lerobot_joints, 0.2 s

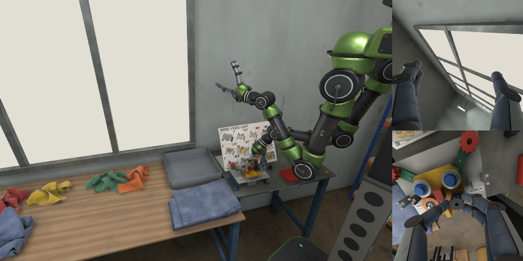R joints -44 9 87 11 -57 164, 431 146 137, -1 0 -100, -53 -85 0, 20, tips 0 -23 145, 12 15 146, -12 15 146. L joints 13 0 144 1 -55 0, 560 327 689, 77 16 62, 60 13 -79, 126, tips 0 75 145, 12 -74 147, -12 -74 147. Torso joints 787. Base. Camera -218 1068 924, 72 -52 -45, -58 -81 -1
{"right_j1.pos": -44.2, "right_j2.pos": 8.7, "right_j3.pos": 87.1, "right_j4.pos": 10.8, "right_j5.pos": -57.3, "right_j6.pos": 163.9, "right_grip.pos": 16, "right_thumb_x.pos": 0.0, "right_thumb_y.pos": -22.5, "right_thumb_z.pos": 144.7, "right_index_x.pos": 11.5, "right_index_y.pos": 15.4, "right_index_z.pos": 146.3, "right_middle_x.pos": -11.5, "right_middle_y.pos": 14.7, "right_middle_z.pos": 146.3, "left_j1.pos": 12.6, "left_j2.pos": -0.2, "left_j3.pos": 143.8, "left_j4.pos": 0.7, "left_j5.pos": -55.5, "left_j6.pos": -0.4, "left_grip.pos": 100, "left_thumb_x.pos": 0.0, "left_thumb_y.pos": 75.2, "left_thumb_z.pos": 145.4, "left_index_x.pos": 11.5, "left_index_y.pos": -74.0, "left_index_z.pos": 146.6, "left_middle_x.pos": -11.5, "left_middle_y.pos": -74.0, "left_middle_z.pos": 146.6, "t1.pos": 787.2, "forward.pos": 0.0, "left.pos": 0.0, "turn_left.pos": 0.0}

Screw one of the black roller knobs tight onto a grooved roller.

{"right_j1.pos": -41.6, "right_j2.pos": 10.2, "right_j3.pos": 85.2, "right_j4.pos": 24.8, "right_j5.pos": -63.2, "right_j6.pos": 139.9, "right_grip.pos": 19, "right_thumb_x.pos": 0.0, "right_thumb_y.pos": -23.9, "right_thumb_z.pos": 144.6, "right_index_x.pos": 11.5, "right_index_y.pos": 16.6, "right_index_z.pos": 146.1, "right_middle_x.pos": -11.5, "right_middle_y.pos": 15.9, "right_middle_z.pos": 146.1, "left_j1.pos": 12.6, "left_j2.pos": -0.1, "left_j3.pos": 143.7, "left_j4.pos": 0.7, "left_j5.pos": -55.4, "left_j6.pos": -0.4, "left_grip.pos": 100, "left_thumb_x.pos": 0.0, "left_thumb_y.pos": 75.2, "left_thumb_z.pos": 145.4, "left_index_x.pos": 11.5, "left_index_y.pos": -74.1, "left_index_z.pos": 146.5, "left_middle_x.pos": -11.5, "left_middle_y.pos": -74.1, "left_middle_z.pos": 146.5, "t1.pos": 787.2, "forward.pos": -0.1, "left.pos": -0.2, "turn_left.pos": 0.0}
